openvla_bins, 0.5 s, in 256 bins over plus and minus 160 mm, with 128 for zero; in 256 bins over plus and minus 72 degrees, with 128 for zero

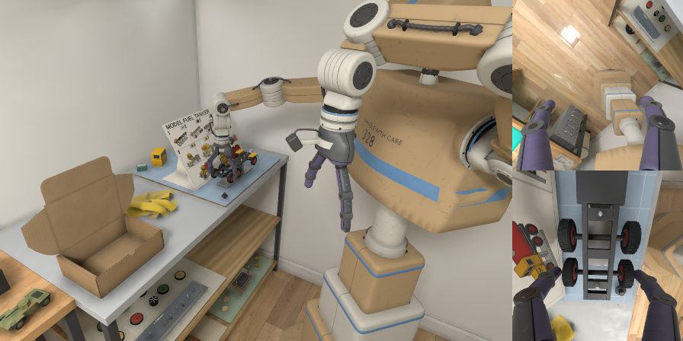R -143 14 1301, -3 89 46, 88 25 -41, 110, tips 0 -64 146, 0 63 147. L 131 57 578, -3 89 46, -27 -45 85, 126, tips 0 75 146, 0 -74 147. Base. Camera 690, 3 -89 -46

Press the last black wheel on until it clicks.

128 129 128 128 128 128 186 128 138 128 128 120 128 128 128 128 128 128 128 255 128 128 128 128 128 128 128 128 128
